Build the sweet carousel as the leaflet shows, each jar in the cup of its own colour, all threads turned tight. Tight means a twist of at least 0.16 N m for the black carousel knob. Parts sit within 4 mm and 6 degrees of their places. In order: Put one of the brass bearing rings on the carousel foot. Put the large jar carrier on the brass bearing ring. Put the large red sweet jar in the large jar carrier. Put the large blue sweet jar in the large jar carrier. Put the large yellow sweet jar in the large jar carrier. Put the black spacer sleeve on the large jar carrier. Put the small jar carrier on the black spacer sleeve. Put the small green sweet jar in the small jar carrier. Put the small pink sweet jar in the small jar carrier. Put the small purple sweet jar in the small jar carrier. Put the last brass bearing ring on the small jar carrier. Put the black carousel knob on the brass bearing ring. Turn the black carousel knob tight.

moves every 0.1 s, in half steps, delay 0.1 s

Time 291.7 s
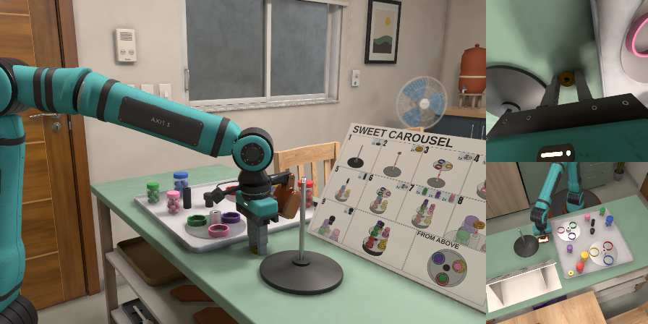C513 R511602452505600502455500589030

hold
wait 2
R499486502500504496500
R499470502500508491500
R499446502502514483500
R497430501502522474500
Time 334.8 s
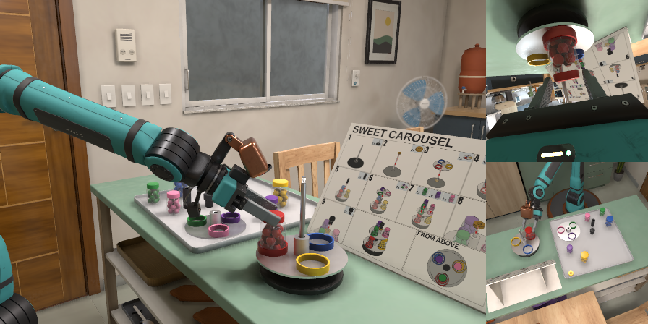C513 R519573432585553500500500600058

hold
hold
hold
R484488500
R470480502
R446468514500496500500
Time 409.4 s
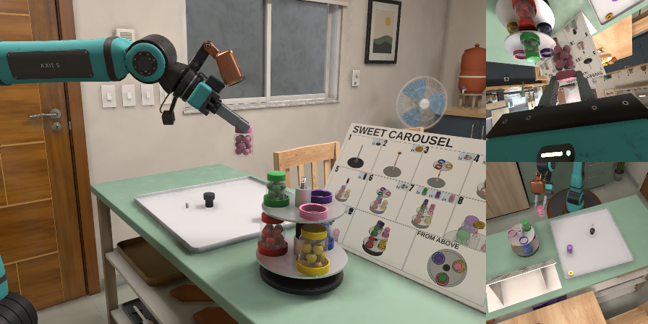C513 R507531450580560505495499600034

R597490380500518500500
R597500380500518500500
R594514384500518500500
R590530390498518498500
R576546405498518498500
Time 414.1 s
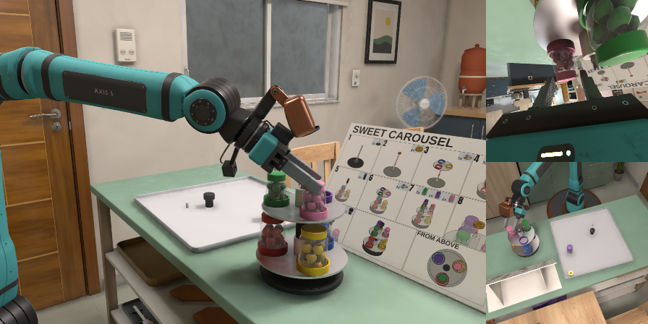C513 R536552415580559487515500599048

R496482503
R495466509
R492442526
R489430548500498498500
R485434583502496498500
R481450612502494498500
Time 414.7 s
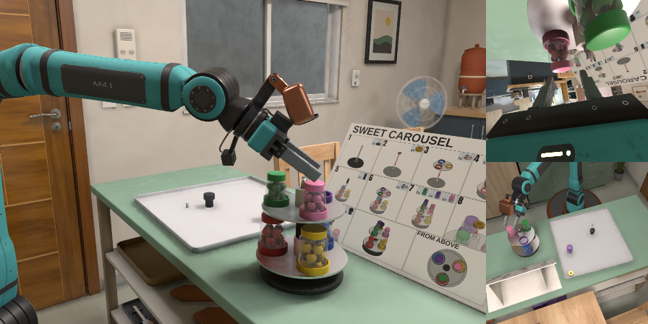C513 R536545418580559488515500599048

R478476635499494496500
R476498645499494496508
R475518649
R474530648500494498500
R475540646500494498500
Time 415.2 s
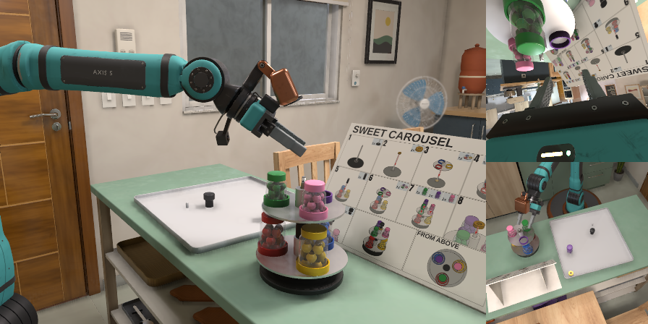C513 R532541441581557490512500599056

R475548644500494498500
R477556641502494498500
R476562639502494498500
R477568635502494498500
R478574631500494496500
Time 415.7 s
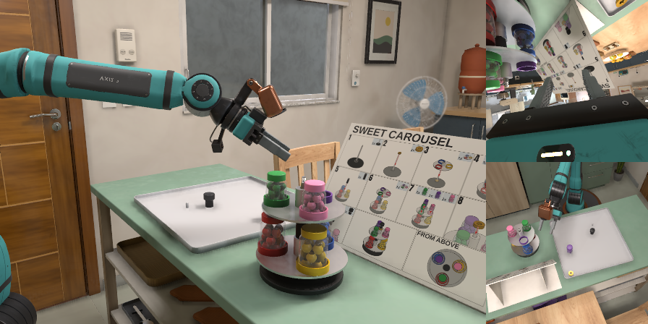C513 R528551469582556492509500600056

R478580624500494498500
R479584616500494498500
R483580597
R487574575502496498500
R489562551
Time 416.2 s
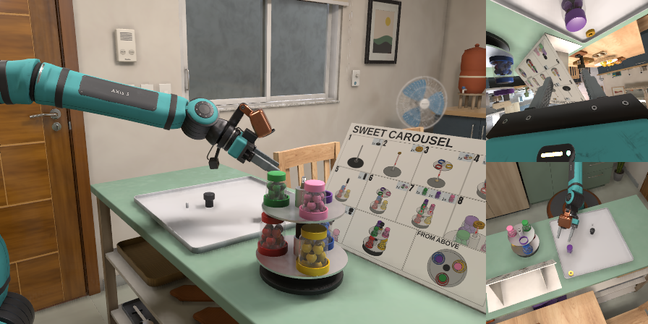C513 R525564490583555495506501600056

R494548530
R495532516
R496520506500498500500
hold
R498504500
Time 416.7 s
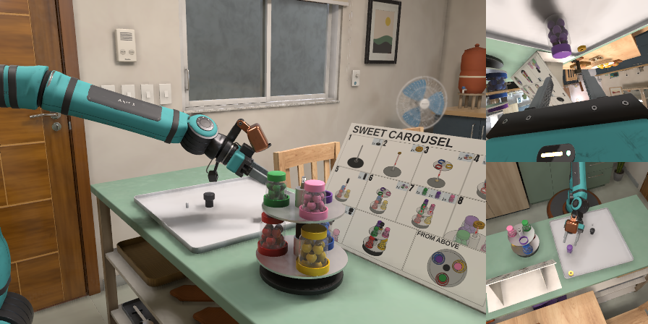C513 R524575499584554496505500600056

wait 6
R498496498
hold
hold
R498498498
hold
hold
hold
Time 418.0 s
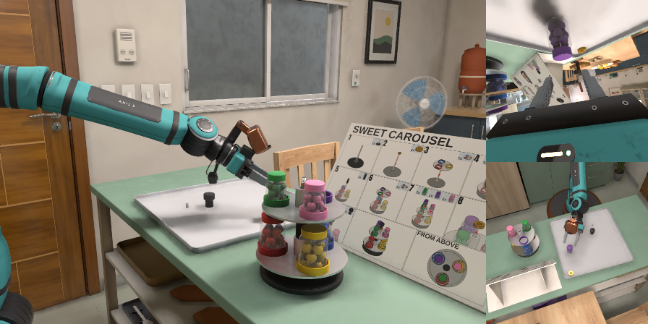C513 R524576499584554497504500600056

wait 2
R500510500
R500524500
R500540500
R500546500
R498542500
R498534498
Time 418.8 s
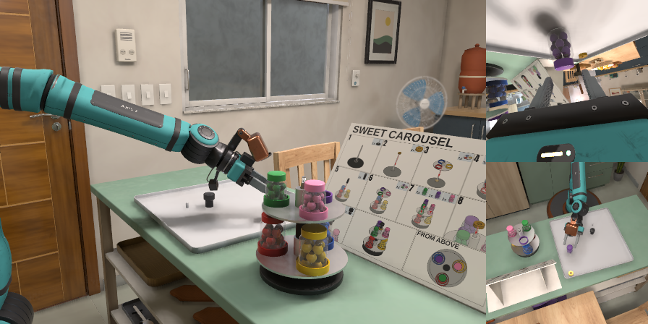C513 R524582499584554497504500600056

R498522500
hold
hold
hold
hold
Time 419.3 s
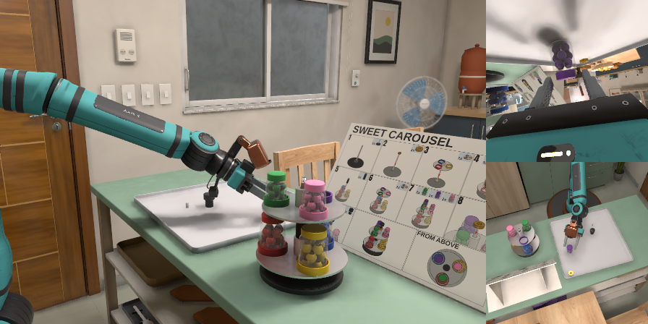C513 R524586499584554497504500600056

R498498498500500500460
R498498498500500500460
R498498498500500500460
R498498500500500500490
R498498500500500500490
R498498500500500500490
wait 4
R500486498
R500468496
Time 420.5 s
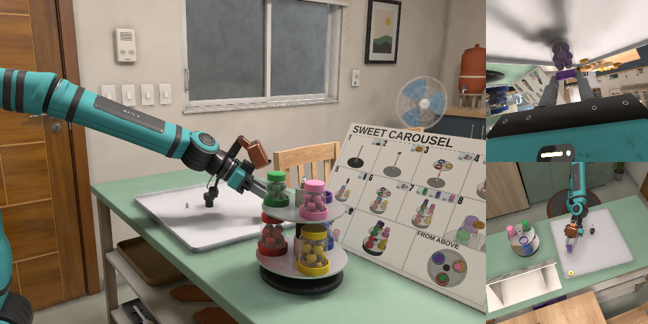C513 R524586499584554497504500600034

R503436486
R507408472500502500500
R512390451
R517384433500504500500
R522388415
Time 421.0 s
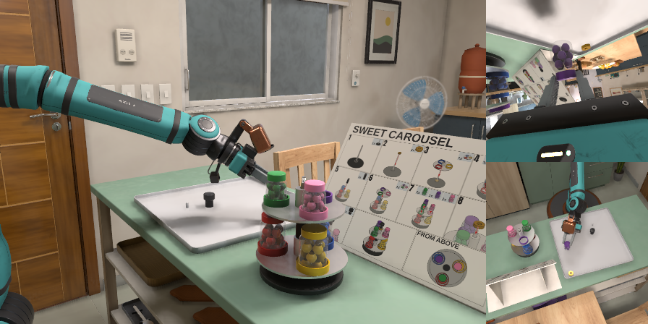C513 R525573494584555496505500600034

R527396403500504498500
R532404392500504498500
R534412386500504498500
R535422378500504498500
R536430373500506498500
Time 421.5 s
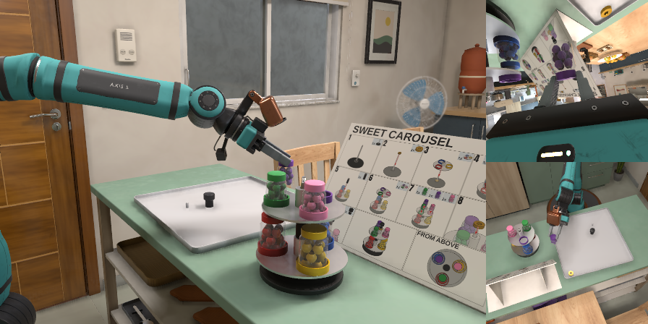C513 R531554475584555494507500600034

R537438369
R538444369500506500500
R536454373
R534464381498506500500
R529478399
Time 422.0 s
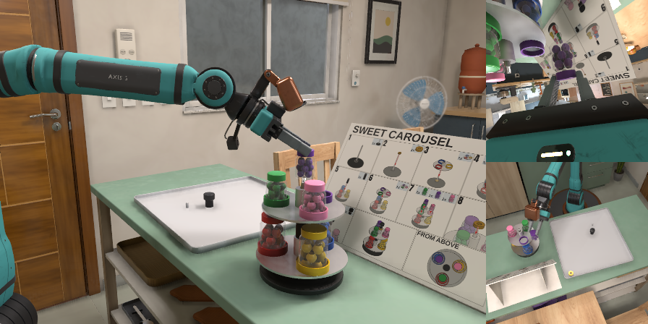C513 R539544451583555492510499600034

R524488417498504498500
R514498440500504498500
R508504461
R504506479
hold
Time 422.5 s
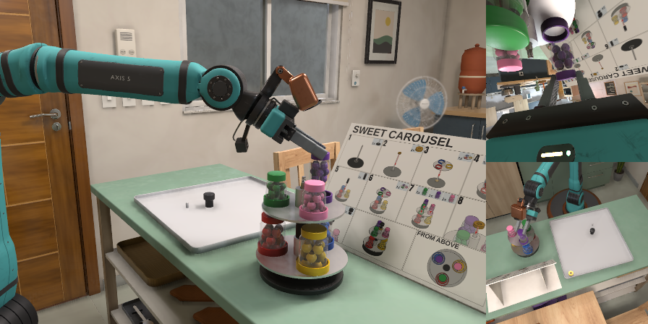C513 R543543437583554490512500599034

R498502496
hold
R496498500
hold
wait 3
R496496502
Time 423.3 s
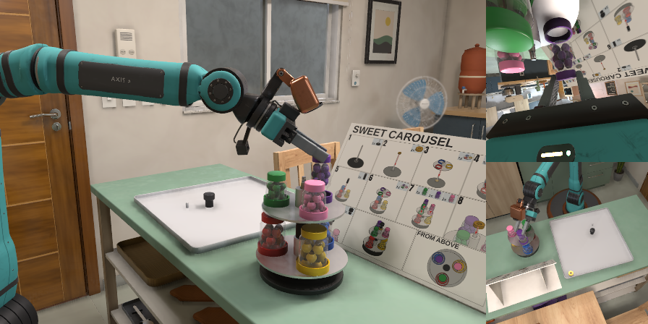C513 R543543436583554490512500599034

hold
hold
R496496502
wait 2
R498504502
R498514500
R498520500
R496520500
R496520500
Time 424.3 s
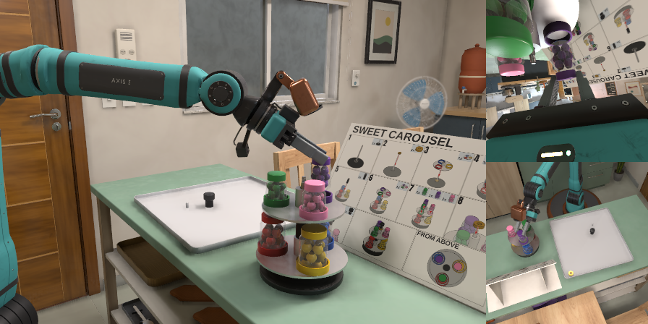C513 R543545436583554490512500599034

R496522502
R498522502
R498520502
R498514500
R496508500
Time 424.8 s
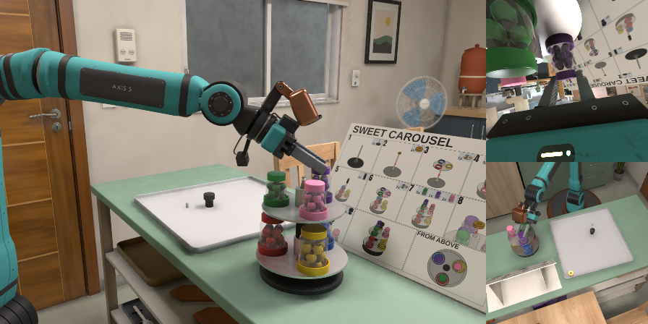C513 R543550436583554490512500599034

hold
hold
hold
R498498500500500500514
hold
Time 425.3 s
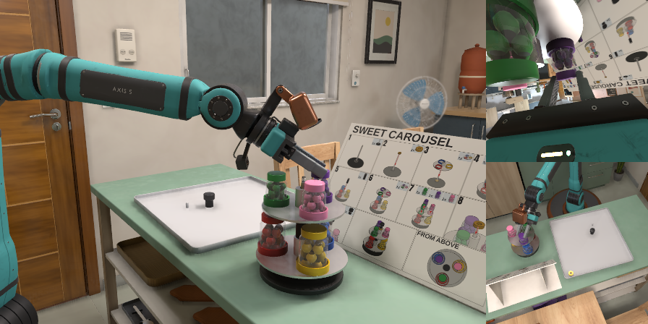C513 R543551436583554490512500599034

hold
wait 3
R486490504
R473482509498496500500
R449472527498490500500
R433468546500484500500
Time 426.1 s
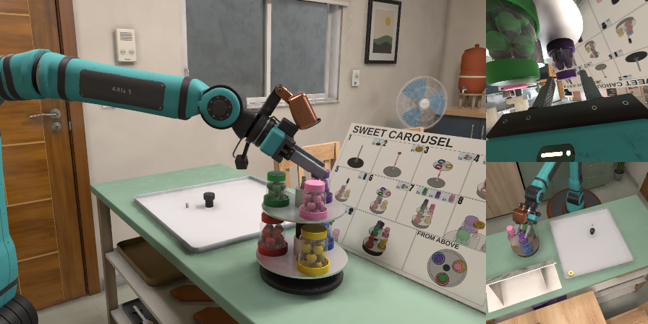C513 R542551436583554490512500599048

R432480576500478502500
R441496602500472502500
R461522623500468502500
R481540634500466502490
R501554638500466502500
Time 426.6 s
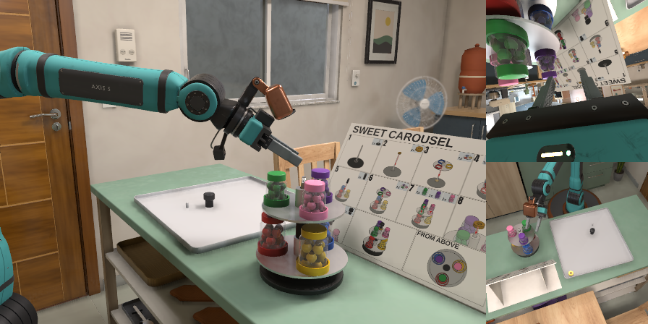C513 R531548450583555501498501600048

R515562637500468502500
R526570632500470502500
R533574628502470502500
R542576624502472502500
R549576620502472500500
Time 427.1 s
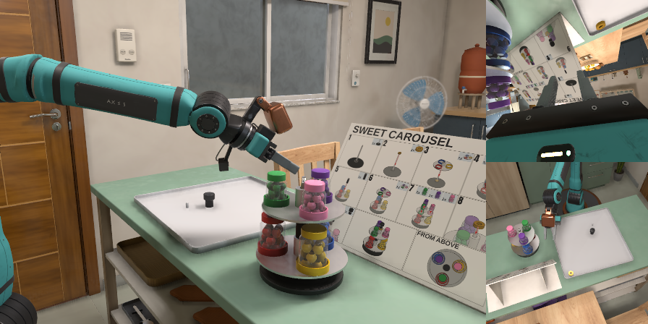C513 R534560476581556518478501597038

R556578616500474500500
R560578610500476500500
R566578603500478500500
R568578596501478503500
R568570582502482501500
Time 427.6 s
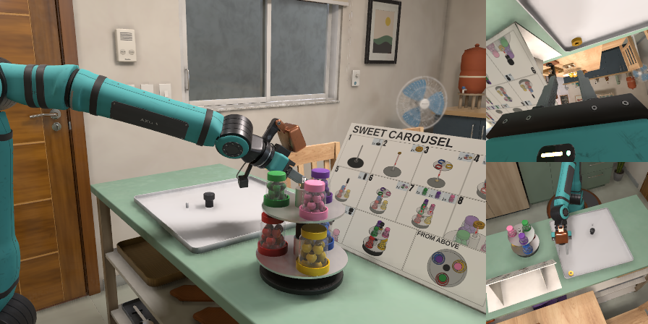C513 R544576498576557531462501592038

R563562570502484501500
R551546551
R538532535500492500500
R526520523
R518512514
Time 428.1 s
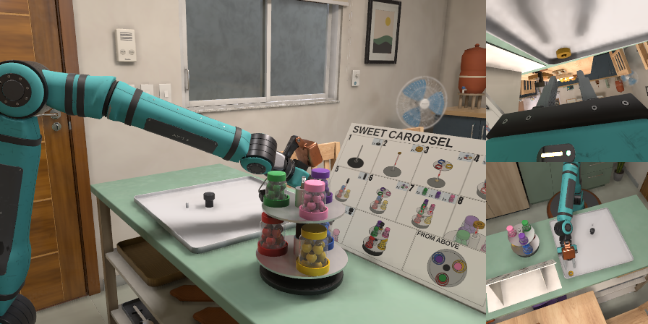C513 R556587510572557538453500588038

hold
hold
hold
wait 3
R498498499
hold
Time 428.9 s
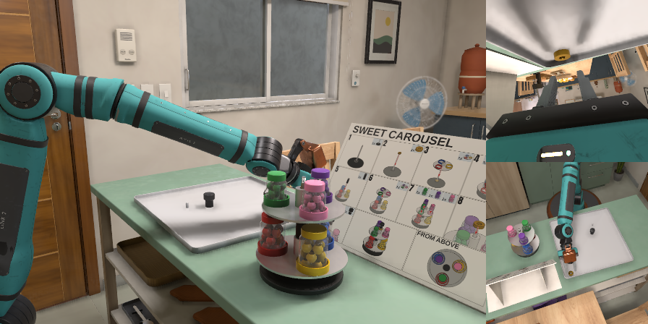C513 R559589512572558539452500588038

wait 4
R498510499
R498522499
R500536500
R499540502
R499536502500498500500
R497530501
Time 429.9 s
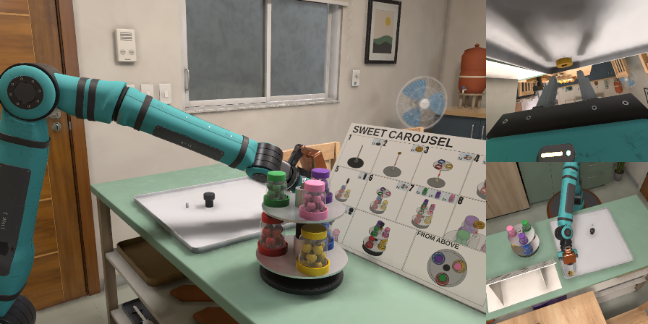C513 R559594512572557539452500588038

R498518499
R498510499
hold
hold
R497498501
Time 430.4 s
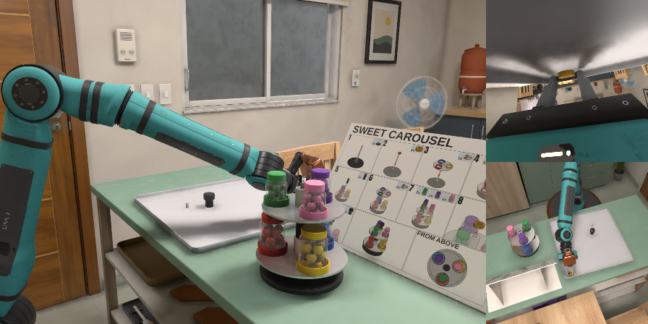C513 R559598512571558540451500587038

R497498501501500498462
hold
hold
hold
hold
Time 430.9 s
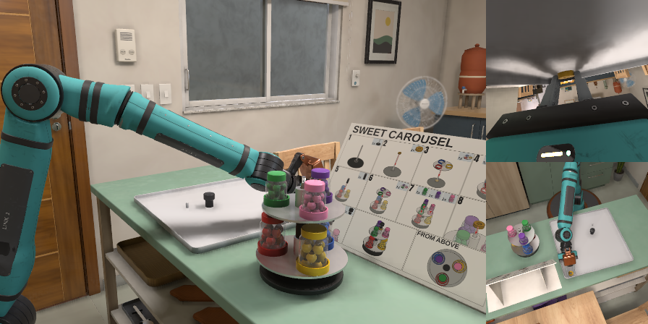C513 R559598512572557540451500587029

hold
R497484501
R497466498
R494432494500504500500
R488404484500510500500
R474386468500516500500
R460380451500522500500
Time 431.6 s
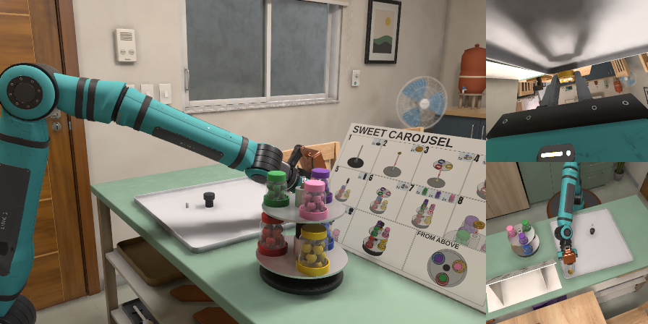C513 R558591511572557539453500588029

R447382432498526499500
R437392419498526499500
R431402409498528499500
R427410401500528500500
R425418395500528500500
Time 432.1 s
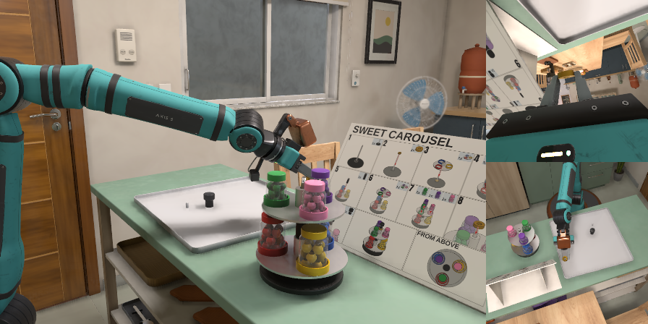C513 R549570499577557527467500594029

R424424393500528500500
R425430388500530500500
R425434384500530500500
R426440380498532502500
R426442375498532500500
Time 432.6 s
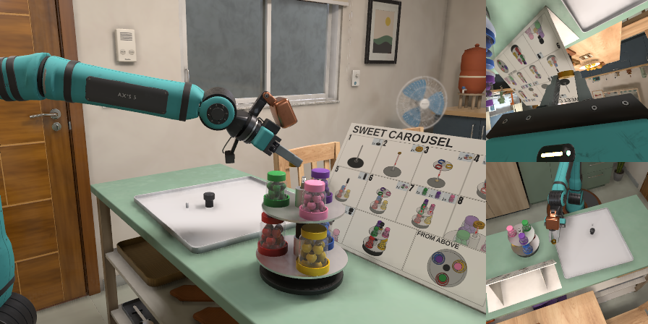C513 R535556479581557513485499599029

R430448371498532500500
R437452369500534500500
R448460364500534502500
R464468364500536502500
R489480376498534500500
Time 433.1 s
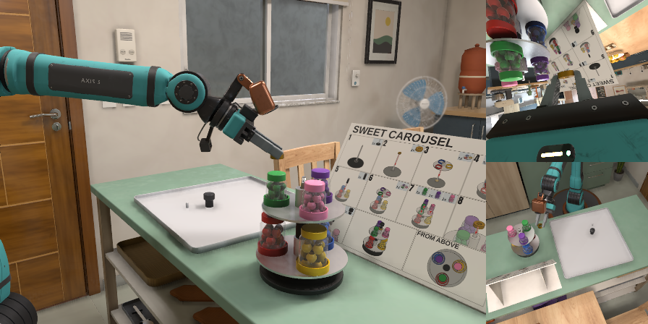C513 R522546454582557496506499600029

R511490394498530500500
R527498423498522500500
R531504451498516500500
R527506473
R518502487
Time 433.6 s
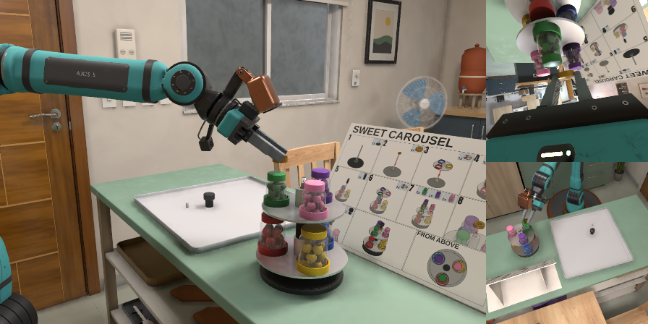C513 R524544435580557481524500597029

R509500494
R503498497500502500500
R500498500
hold
hold
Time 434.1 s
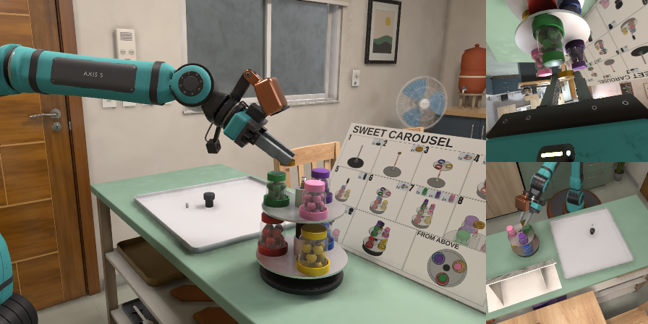C513 R526545433579557478526500597029

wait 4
R508498492
R518498483
R530500473
R537502469
R532506473
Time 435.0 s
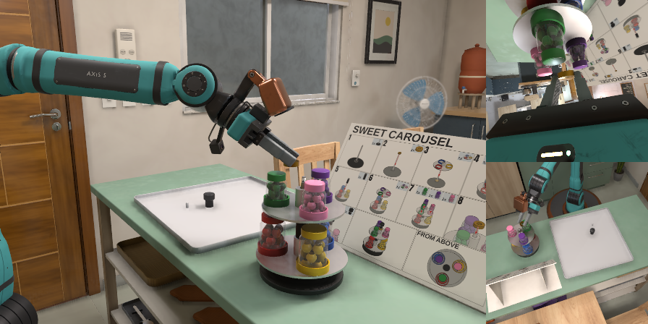C513 R528545432579558478526500596029

R523510479
R511512489
R503514495
R499518498
R498522501
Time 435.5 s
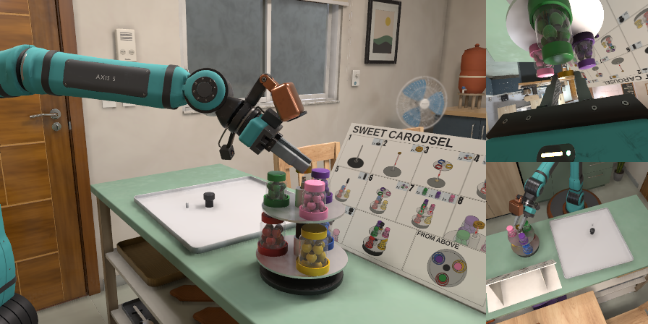C513 R533547427579557478526500596029

R498524501
R498526501
R498526501
R498524501
R496516501
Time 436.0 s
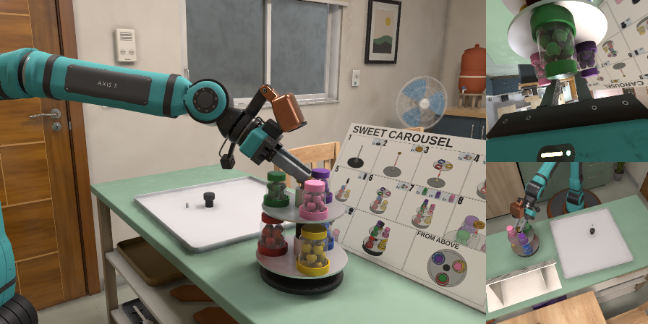C513 R534552427579557478526500596029

R496508501
hold
R498500501
hold
hold
R498498501500500500510
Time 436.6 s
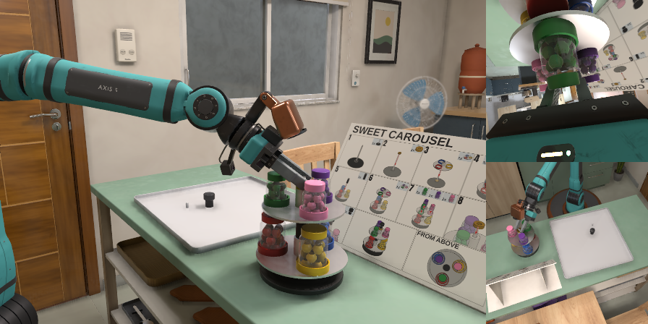C513 R534555427579557478526500596029

R498498501500500500508
hold
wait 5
R497496503
hold
hold
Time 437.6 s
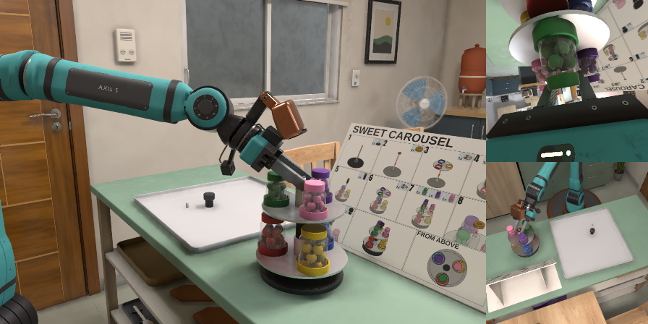C513 R534555427579557478526500596037

hold
hold
R495484504501498502500
R492468508499496504500
R482448526499492513500
R472436549499486521500
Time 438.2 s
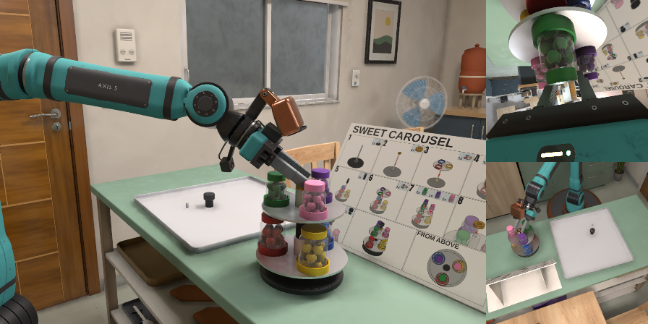C513 R533553428578559479525501597037

R455442582499482529500
R439454607498478533500
R428476626497478535500
R423494634498478535517
R423510637499478535500
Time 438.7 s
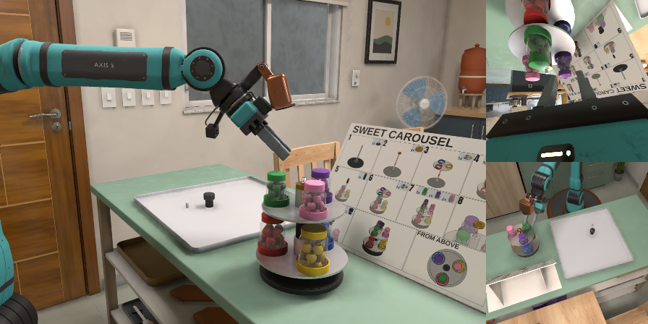C513 R525544442569571486515505599037

R423522636500478534500
R423530635499478534500
R421536633500480534500
R423540632499480532500
R423544629500480532500
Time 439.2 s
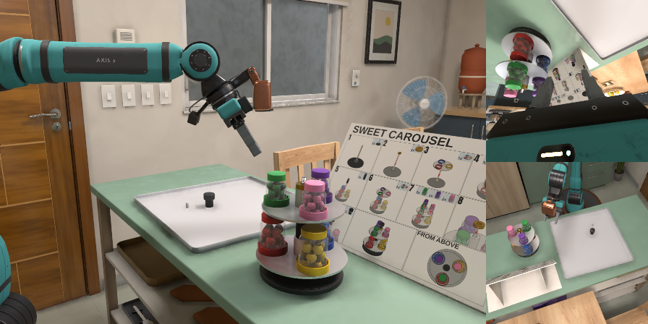C513 R510549470552585494498508600054

R423548629499480532500
R426554627500480532500
R426558628499482532500
R426562624500482532500
R427566622499482532500
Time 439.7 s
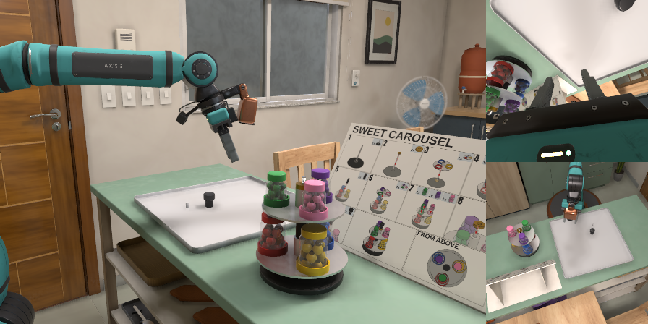C513 R496559495534594498484508598054

R428570619500480533500
R431574614499480533500
R436576606498480533500
R445574589498482531500
R454568570500484527500
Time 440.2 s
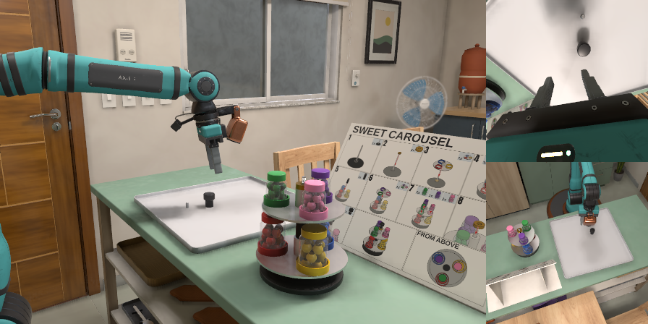C513 R484571515516599500471505596054

R468558546501488521500
R477546528500492517500
R487530512500494511500
R493518506
hold
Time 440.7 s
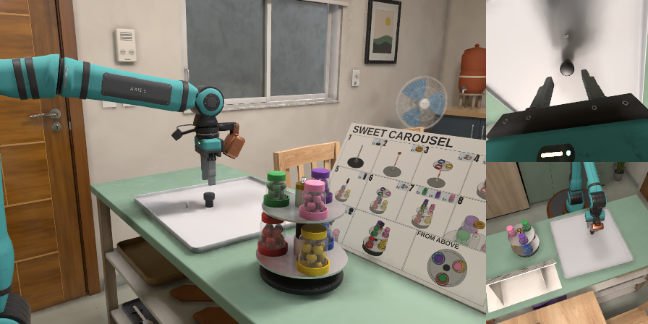C513 R478583525501600500463500593054

hold
R498500499
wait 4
R499498497
hold
hold
R501498498
hold
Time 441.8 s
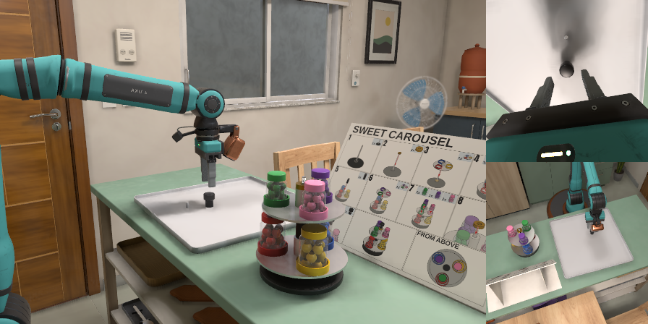C513 R478584525500600500462500593054

hold
hold
R498512499
R498526499
R500542500
R501550498
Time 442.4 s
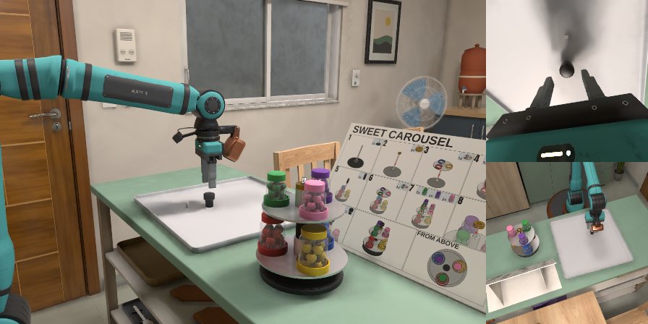C513 R478585525500600500462500593054

R499546497
R499536497
R496522498
R498512499
hold
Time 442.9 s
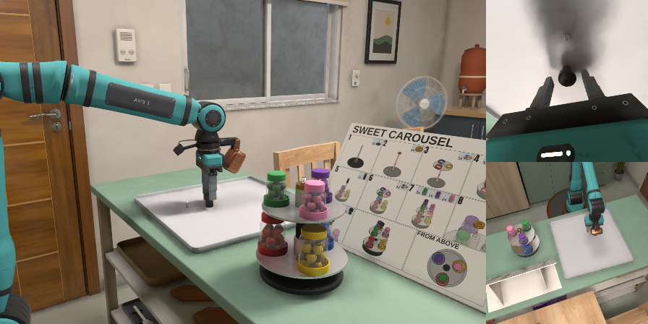C513 R478593525500600500462500593054

hold
hold
R498498499500500500460
R498498499500500500460
R498498499500500500460
